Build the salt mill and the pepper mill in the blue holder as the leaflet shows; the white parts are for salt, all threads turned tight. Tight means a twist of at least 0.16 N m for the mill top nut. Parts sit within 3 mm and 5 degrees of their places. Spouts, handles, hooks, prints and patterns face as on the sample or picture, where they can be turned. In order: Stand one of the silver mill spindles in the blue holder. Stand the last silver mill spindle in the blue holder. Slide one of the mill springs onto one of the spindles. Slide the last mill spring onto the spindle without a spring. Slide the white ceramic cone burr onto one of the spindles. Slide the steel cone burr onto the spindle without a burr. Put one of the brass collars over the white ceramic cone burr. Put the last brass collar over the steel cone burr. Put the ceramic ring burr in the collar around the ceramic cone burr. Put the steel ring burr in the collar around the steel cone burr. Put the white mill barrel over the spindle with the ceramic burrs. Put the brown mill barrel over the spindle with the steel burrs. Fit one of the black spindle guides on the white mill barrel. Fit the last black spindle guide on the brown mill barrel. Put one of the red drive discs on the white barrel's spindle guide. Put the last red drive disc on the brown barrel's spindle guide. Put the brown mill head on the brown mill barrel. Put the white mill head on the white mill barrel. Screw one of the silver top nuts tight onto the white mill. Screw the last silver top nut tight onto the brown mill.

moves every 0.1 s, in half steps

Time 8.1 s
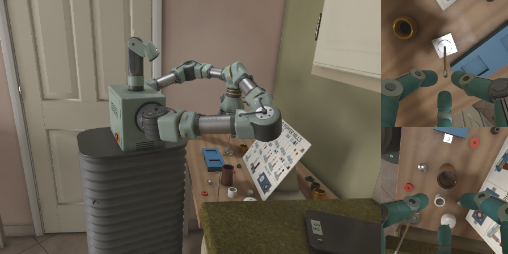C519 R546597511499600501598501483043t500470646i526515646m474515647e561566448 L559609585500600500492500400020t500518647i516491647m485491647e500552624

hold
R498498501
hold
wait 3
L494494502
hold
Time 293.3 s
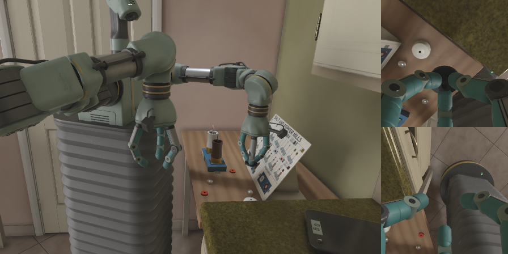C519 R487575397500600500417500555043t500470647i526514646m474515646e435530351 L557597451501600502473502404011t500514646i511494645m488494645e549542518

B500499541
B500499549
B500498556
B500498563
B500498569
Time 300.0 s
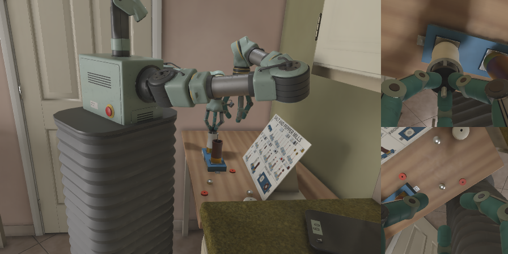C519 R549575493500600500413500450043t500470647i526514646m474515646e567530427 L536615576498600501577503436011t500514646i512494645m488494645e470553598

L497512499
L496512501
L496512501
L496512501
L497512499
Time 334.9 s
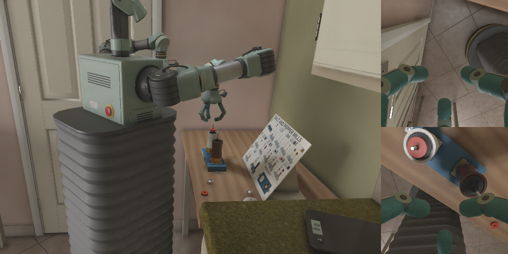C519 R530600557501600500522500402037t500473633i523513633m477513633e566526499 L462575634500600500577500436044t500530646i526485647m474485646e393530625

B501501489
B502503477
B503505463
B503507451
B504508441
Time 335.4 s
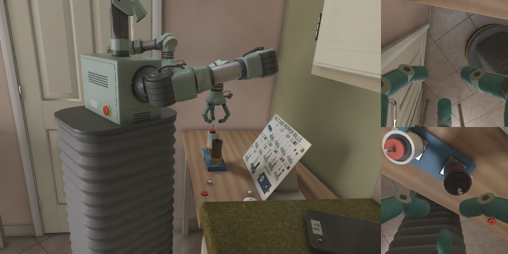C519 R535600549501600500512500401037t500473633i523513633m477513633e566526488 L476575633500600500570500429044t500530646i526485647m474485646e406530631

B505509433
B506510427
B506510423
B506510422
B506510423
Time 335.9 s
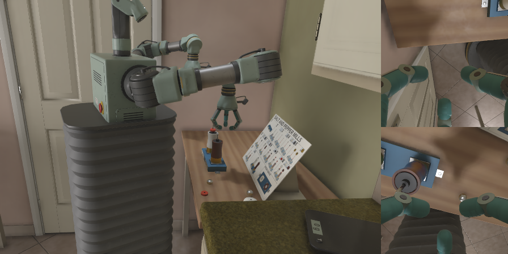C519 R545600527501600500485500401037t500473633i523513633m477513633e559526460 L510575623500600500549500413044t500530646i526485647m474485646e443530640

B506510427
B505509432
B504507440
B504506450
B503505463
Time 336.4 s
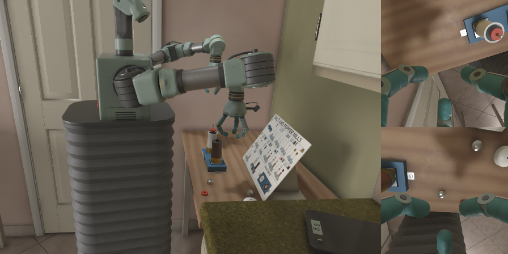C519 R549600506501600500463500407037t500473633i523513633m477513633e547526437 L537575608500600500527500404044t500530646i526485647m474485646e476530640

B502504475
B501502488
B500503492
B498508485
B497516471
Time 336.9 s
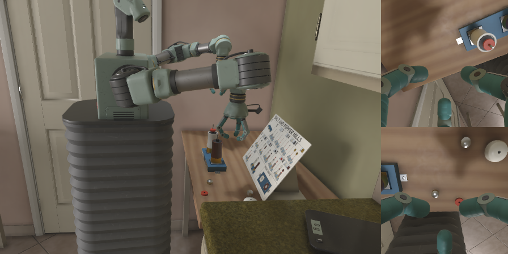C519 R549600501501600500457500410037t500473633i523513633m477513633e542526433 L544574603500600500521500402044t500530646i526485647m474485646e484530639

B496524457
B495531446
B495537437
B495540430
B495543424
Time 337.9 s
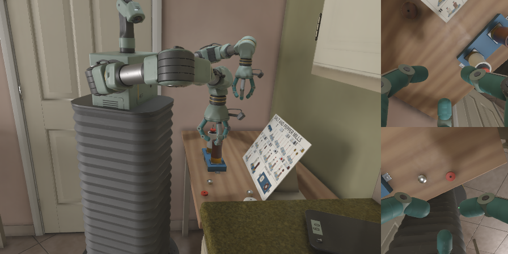C519 R528600488500600499420500440037t500473633i523513633m477513633e491526431 L571575582500600500473500404044t500530646i526485647m474485646e535530640

B496529449
B497522461
B498514474
B499507488
hold
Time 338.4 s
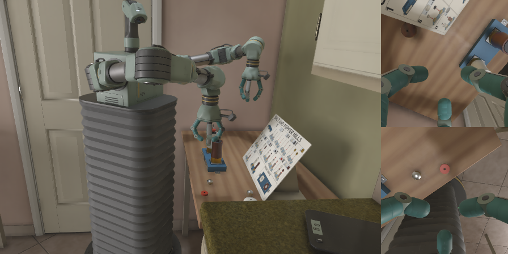C519 R522600487500600499413500451037t500473633i523513633m477513633e477526434 L576575574500600500461500408044t500530646i526485647m474485646e548530636

hold
hold
hold
hold
R498518501
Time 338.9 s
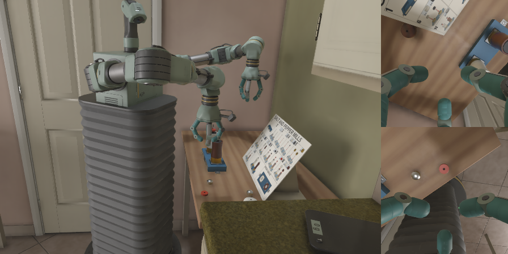C519 R522600486500600499413500451037t500473633i523513633m477513633e478526434 L576574574500600500461500408044t500530646i526485647m474485646e548530637

R497540499
R496574498501500502500
R498598497
R499614498
R499620498502498499500
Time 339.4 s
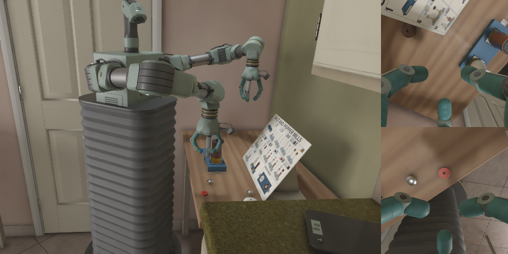C519 R522615486499600500413499450037t500473633i523513633m477513633e480535434 L576575574500600500461500408044t500530646i526485647m474485646e548530637

R497622499
R497622499
R497620499
R497614499
R497596499
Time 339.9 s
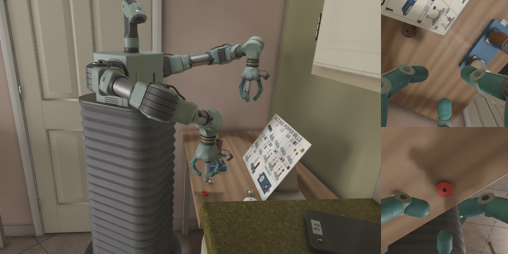C519 R523640486500600500414500450037t500473633i523513633m477513633e482552436 L576575574500600500461500408044t500530646i526485647m474485646e548530637

R497574499
R497544499
hold
hold
hold
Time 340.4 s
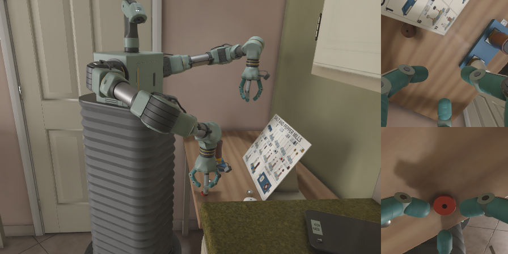C519 R523650486500600500414500450037t500473633i523513633m477513633e483559437 L576575574500600500461500408044t500530646i526485647m474485646e548530637

hold
R497512499
R497524499
R497534499
R498532501499498498500
R497524499
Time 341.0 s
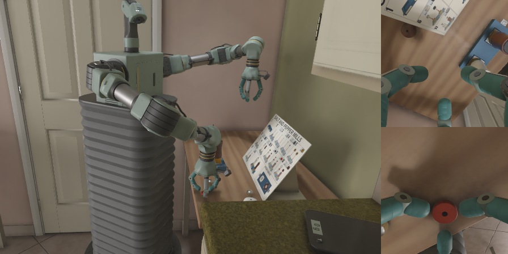C519 R523654486500600500414500450037t500473633i523513633m477513633e483563438 L576575574500600500461500408044t500530646i526485647m474485646e548530637

hold
hold
hold
Rt500504500i496498500m504498500
Rt500505500i495498500m504497500
Ri495498500m504497500
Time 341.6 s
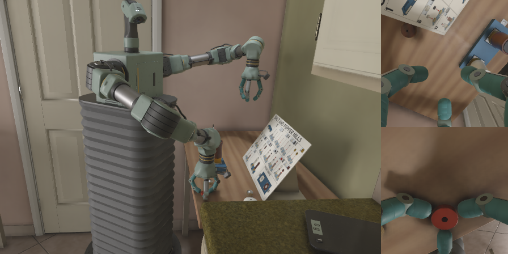C519 R523656486500600500414500449031t500476633i521512633m480512633e483564439 L576575574500600500461500408044t500530646i526485647m474485646e548530637

Rt500503500i495498500m504497500
Rt500503500i496497500m504498500
Rt500503500i498499500m502499500
Rt500500499i498499498m503499498
Rt500502497i495497496m505497496
R497496499t500504497i492496495m508496495
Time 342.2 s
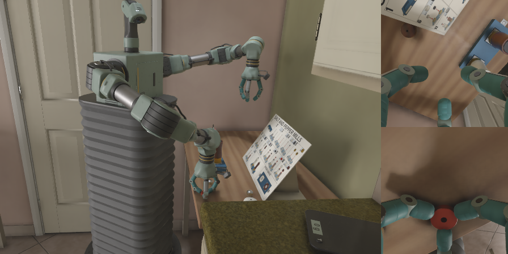C519 R523656486500600500414500449025t500479632i517510632m483510632e483564439 L576575574500600500461500408044t500530646i526485647m474485646e548530637

R500484500i493496496m507496496
R498468501501500502500
R501442512t500503498
R502420525i494497497
R508402550
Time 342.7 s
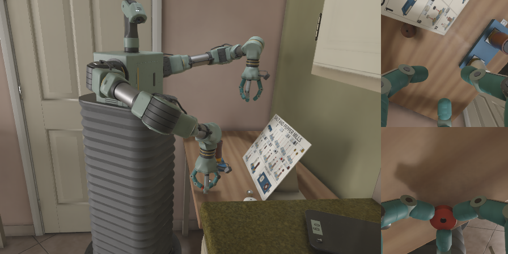C519 R523649488500600500414500449024t500479632i517509632m483509632e483559438 L576575574500600500461500408044t500530646i526485647m474485646e548530637

R514392573
R516392591
R519396603
R518402609
R521408612
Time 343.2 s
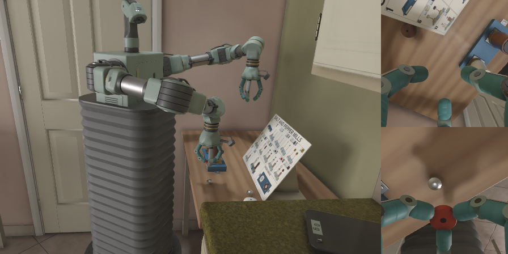C519 R527628505500600500414500449024t500479632i517509632m483509632e493547448 L576575574500600500461500408044t500530646i526485647m474485646e548530637

R521412616500502500500
R522416618
R521422623 L496496498
R521430623
R522440625
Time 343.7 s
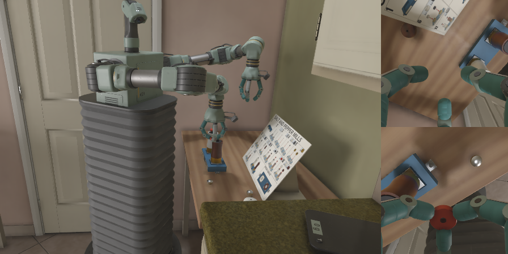C519 R532612530500600500413499450024t500479632i517509632m483509632e504538467 L576575574500600500461500408044t500530646i526485647m474485646e548530637

R521456619
R517480595
R510504568
R505512535
hold
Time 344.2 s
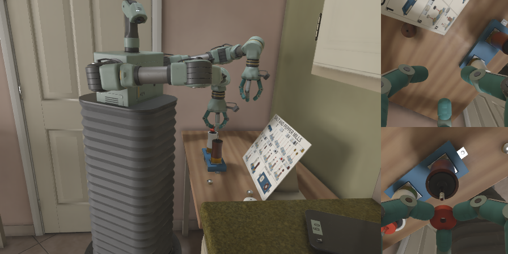C519 R536608548499600500413499450024t500479632i517509632m483509632e509536485 L576575574500600500461500408044t500530646i526485647m474485646e548530637

hold
hold
R496498501
hold
R499498498
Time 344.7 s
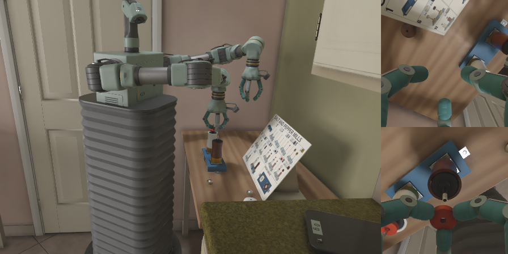C519 R536609549500600500413500450024t500479632i517509632m483509632e509537485 L576574574500600500461500408044t500530646i526485647m474485646e548530637

R502498496
R506500491
R508502490
R508504490
R507504493
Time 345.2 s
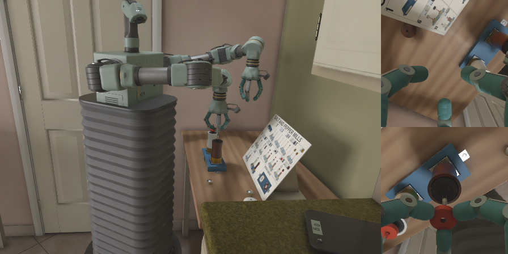C519 R537610548500600500413500450024t500479632i517509632m483509632e509537485 L576575574500600500461500408044t500530646i526485647m474485646e548530637

R505506494
R502508496
R499510496
R498512497
R498512497m505496497
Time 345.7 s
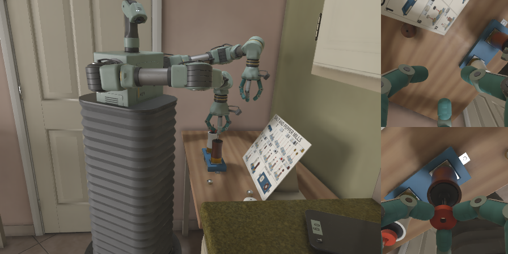C519 R539612547500600500414500450024t500479632i517509632m483509632e509538484 L576575574500600500461500408044t500530646i526485647m474485646e548530637

R496512498
R497512499
R497512499
R497512499
R497512499
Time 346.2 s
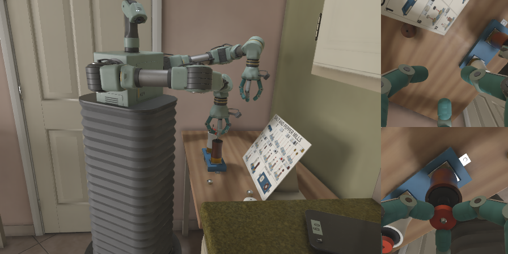C519 R539615547500600500413500450024t500479632i517509632m483508632e509541485 L576575574500600500461500408044t500530646i526485647m474485646e548530637

R496512501
R496512501
R496512501
R497512499
R497512499
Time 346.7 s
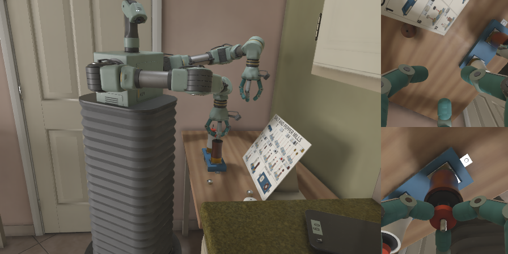C519 R539618547500600500413500450024t500479632i517509632m483508632e509543485 L576575574500600500461500408044t500530646i526485647m474485646e548530637

R496512498
R496512498
R497512499
R497510499
hold
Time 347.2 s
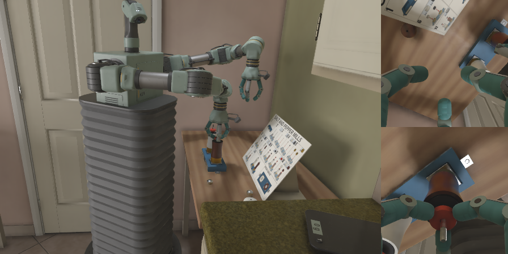C519 R539620547500600500413500450023t500479631i517509632m483508632e509544485 L576574574500600500461500408044t500530646i526485647m474485646e548530637

R497496499
R497496499
hold
hold
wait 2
Rt500503499i496498498m505498498 Lt500504500i504498500m496498500
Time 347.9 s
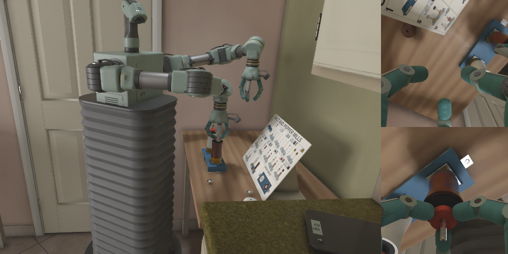C519 R539620547500600500413500450024t500479631i517509632m483508632e509544485 L576575574500600500461500408044t500530646i526485647m474485646e548530637

Rt500501499i498499499m502499499 Lt500508500i507496500m493496500
Rt500499500i501500500m499500500 Lm493496500
Rt500498500i502501500m498501500
Rt500497500i503502500m497501500
Rt500496500i503502500m496502500
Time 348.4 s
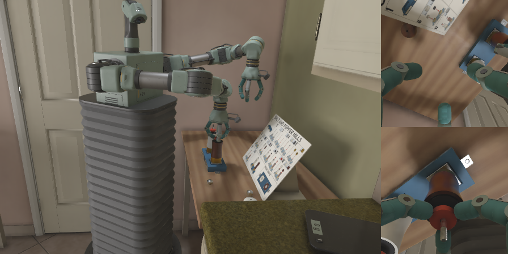C519 R539620547500600500413500450028t500477632i519510632m481509632e509544485 L576575574500600500461500408060t500538646i533481647m467481647e548530637

Ri503502500
Ri503502500m497503500
Rt500499501
Ri502501501
R496494498 L497496499
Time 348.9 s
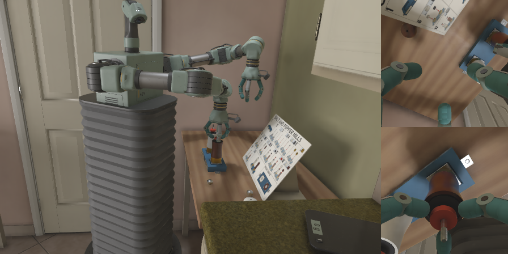C519 R539620547500600500413500450037t500473632i522513632m477513632e509544485 L576575574500600500461500408060t500538646i533481647m467481647e548530637

R496472498 L501496509500498500500
R496446498 L505502521500494500500
R492424491m500501501 L515524540498484501500
R482414481 L522550557498474501500
R464414454 L531576566498466501500
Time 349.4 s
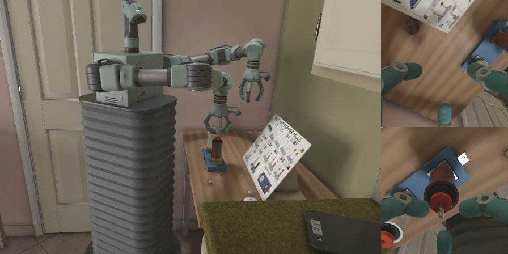C519 R538611546500600500413500450038t500473633i523513633m476513633e509537483 L578578579500600499468499405060t500538646i533481647m467481647e546532641

R446418428 L535590568497460499500
R429424406 L537598565497456499500
R421432394 L536604560497454499500
R415438389500500500500 L537608555497454499500
R415444389 L540610548496454498500
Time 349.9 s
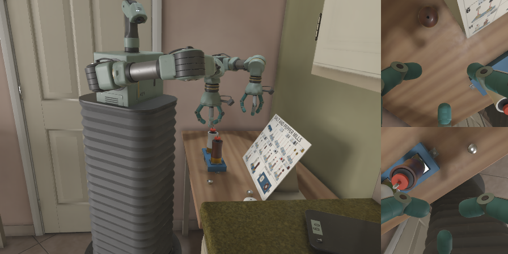C519 R525596528500600500413501450038t500473633i523513633m476514633e500526463 L586598592499600497497497400060t500538646i533481647m467481647e543544649

R413450387 L541612540496454498500
R413452387 L543614531496456498500
R412456386 L544616518496456498500
R414458384 L547616505496456498500
R414460384 L548614485496460498500
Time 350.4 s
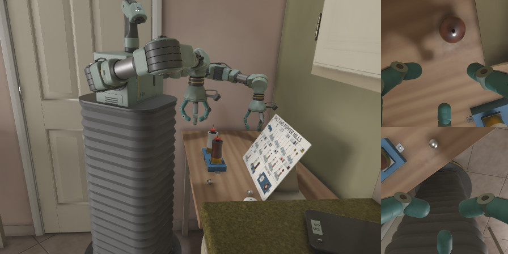C519 R508586505501600500414501450038t500473633i523513633m476514633e481519440 L596622598501600495529494404060t500538646i533481647m467481647e543556648

R412462386 L548608467498468497500
R411462384 L542590455499480498500
R409464385 L534568450
R411466384 L520540465
R409468385 L508518480
